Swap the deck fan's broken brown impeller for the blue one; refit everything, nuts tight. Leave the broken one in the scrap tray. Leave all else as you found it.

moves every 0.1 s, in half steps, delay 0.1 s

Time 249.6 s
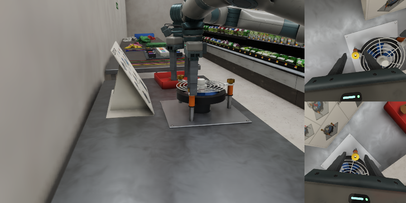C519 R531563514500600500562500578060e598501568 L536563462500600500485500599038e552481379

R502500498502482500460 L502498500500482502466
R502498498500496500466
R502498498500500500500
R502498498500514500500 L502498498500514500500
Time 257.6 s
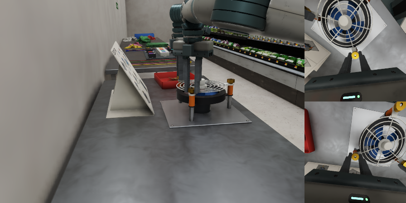C519 R531564514500600500489500401028e599491566 L536564462500600500570500428027e548496377

R502498498500652500500 L502498498500652500500
R502498498500650500500 L502498498500650500500e496520503
R502498498500650500500e502474486 L502498498500650500500
R502498498500650500500 L502498498500650500500
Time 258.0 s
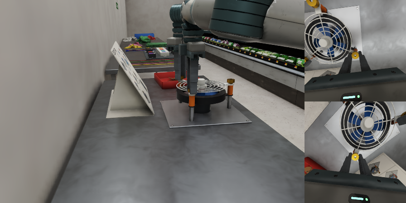C519 R531564514500600500418500443027e600487565 L536564462500600500491500400027e547499377

R502498498500652500500 L502498498500652500500
R502498498500652500500 L504498499500652500500
R502498498500650500500 L504498499500650500500e496520503
R502498498500622500500 L502498498500622500500
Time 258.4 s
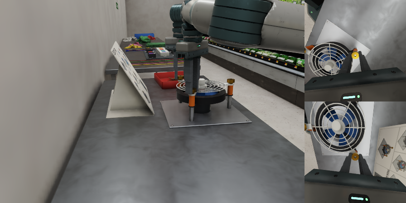C519 R531564514500600500403500525027e600482563 L536564462500600500419500441027e546503378

R502498498500576500500 L502498498500576500500
hold
hold
hold
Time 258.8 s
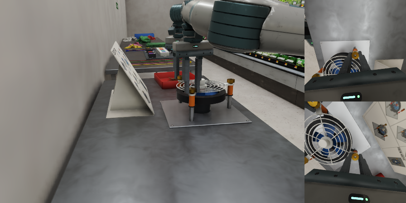C519 R531564514500600500423500564027e601480562 L536564462500600500402500481027e546504378

hold
R502498498500500500513 L502498498500500500513
hold
hold
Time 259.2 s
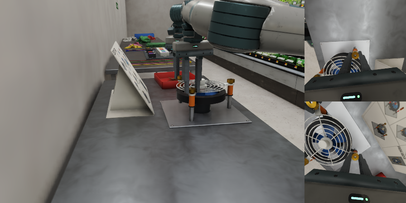C519 R531564514500600500423500564040e601480562 L536564462500600500402500481040e546504378

hold
R502498502500488500534 L504498501500488500534
R502498500500448500500 L504498501500448500500
R502498500500402500500 L502498500500402500500
